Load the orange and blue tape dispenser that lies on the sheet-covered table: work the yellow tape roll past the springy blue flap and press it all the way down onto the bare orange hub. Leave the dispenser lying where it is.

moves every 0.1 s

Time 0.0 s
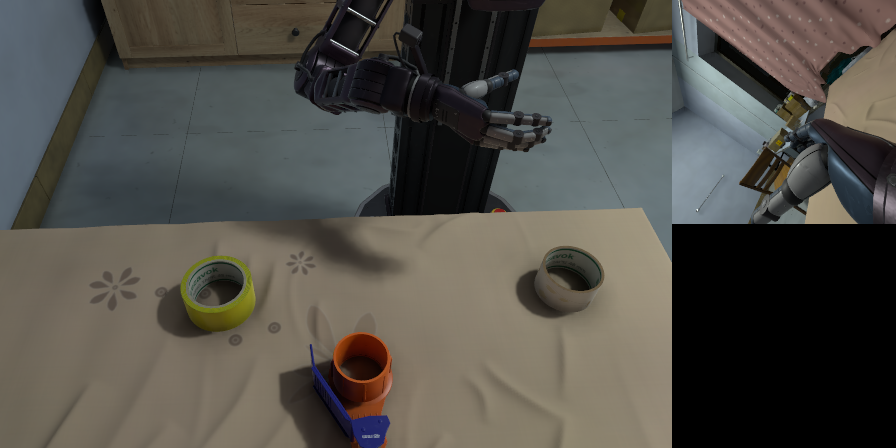C547 R558609407597492522523506403081t513490603i518589604m503590605r489590602l476588586e490647474

R501500500
Rt500499500i500502500
Rt500493497i500508496m500505498r500502499
Rt499487492i500515491m500512493r500508496l499504497
Rt500482488i500518488m500514491r500515490l499508494
Rt499485489i500515489m500513490r500516489l498515487
Rt499491492i500511490m500511491l498515486
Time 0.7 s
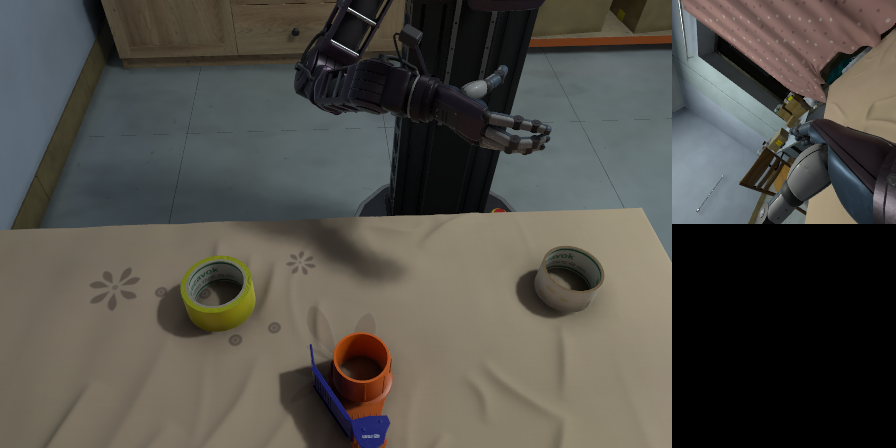C547 R558609407597492522523506403081t512472593i518604597m503603597r489603594l476594581e490647474

Ri500508492r500508494
Rt500499498i500505494l499505494
Rt502500499i500501498
R494502499501502501500r500501499
R483505497502505503500
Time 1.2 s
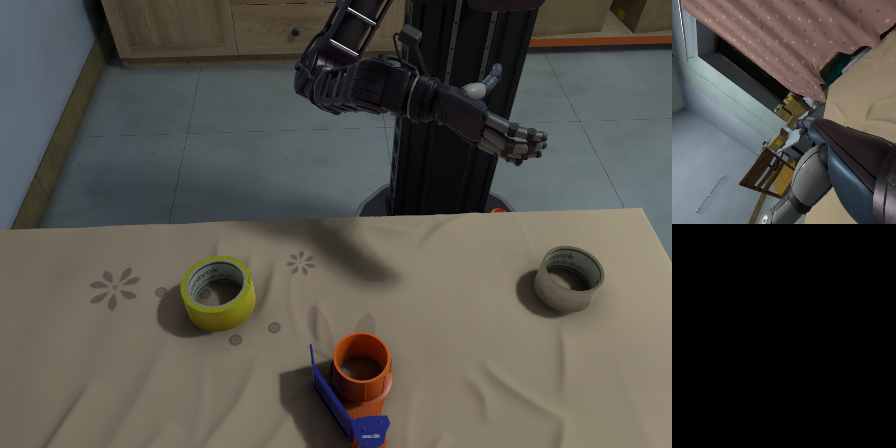C547 R557610407597492521522506403081t513469589i518611589m503610591r489611588l474605570e489647475

R472509495503509505500
R464512494505512506500
R462512493506514507500
R464511494506515507500
R467510494506515508500
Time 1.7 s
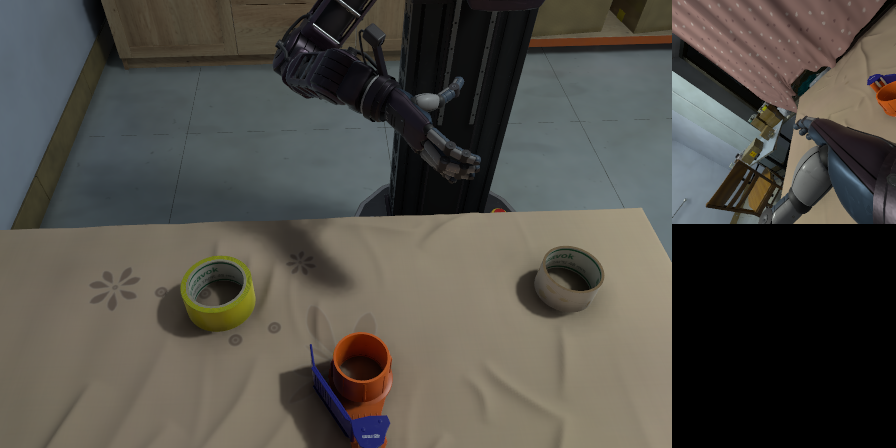C547 R540615403600502501501516401081t513469589i518610590m503610591r489611588l474605570e479643483

R469510495506516508500
R471510495506516508500
R473509495506515507500
R474508495506515507500e494496510
R474508495506515508500e496497508
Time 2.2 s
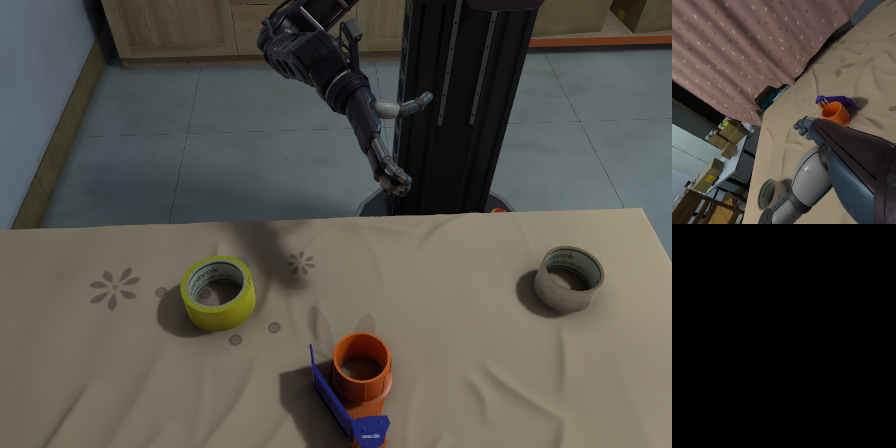C547 R525621399596516475472524407081t513469589i518610590m503610591r489611588l474605570e473638491

R475508495506515508500
R475508495506515508500
R477508495506515507500
R477508495506516508500
R477508495507515508500
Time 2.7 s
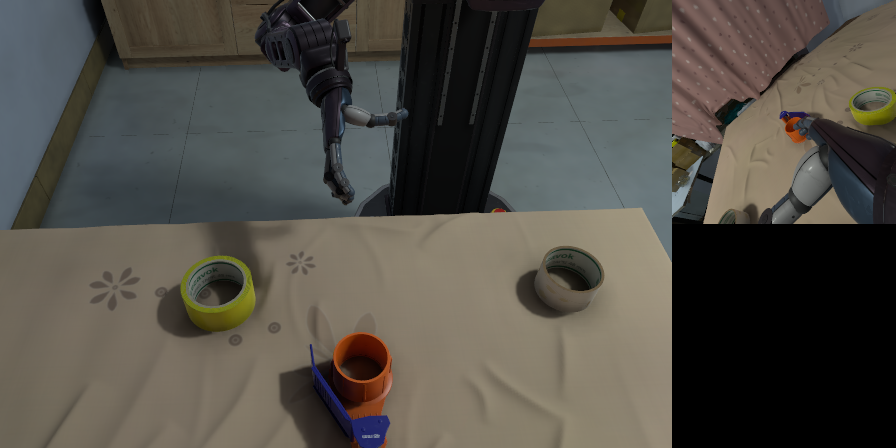C547 R512625396583531454446528421081t513469589i518610590m503610591r489611588l474605570e472637493

R477507495507515508500
R477507495506515507500
R477507495506516508500
R477508495506516508500
R477508494506515508500e492490493
